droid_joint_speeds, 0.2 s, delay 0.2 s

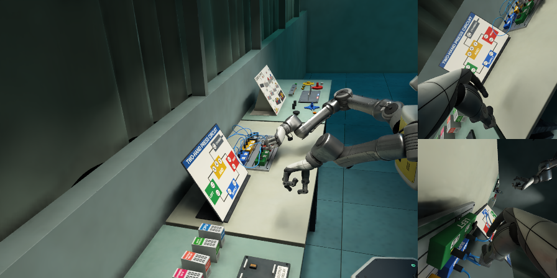R joints 49 79 -68 107 33 10 -33, 723 -303 97, 94 14 -31, -14 99 0, 10, tips 17 32 122, 18 70 124, 7 46 80, -11 44 71. L joints 120 78 -124 133 55 -43 59, 599 237 153, 13 22 -97, -86 52 0, 12, tips 16 -31 122, 18 -71 124, 7 -47 80, -11 -44 71. Torso joints 629. Base. Camera 705 1418 899, 16 -90 -40, -99 -14 -8

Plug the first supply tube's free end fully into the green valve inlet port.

[0.04, -0.03, -0.05, -0.06, -0.01, 0.03, 0.01, 0.90, 0.000, 0.000, 0.000, 0.000, 0.000, 0.000, 0.000, 0.000, 0.000, 0.000, 0.000, 0.000, 0.00, 0.00, 0.00, 0.00, 0.00, 0.00, 0.00, 0.88, 0.000, 0.000, 0.000, 0.000, 0.000, 0.000, 0.000, 0.000, 0.000, 0.000, 0.000, 0.000, 0.000, 0.000, 0.000, 0.00]
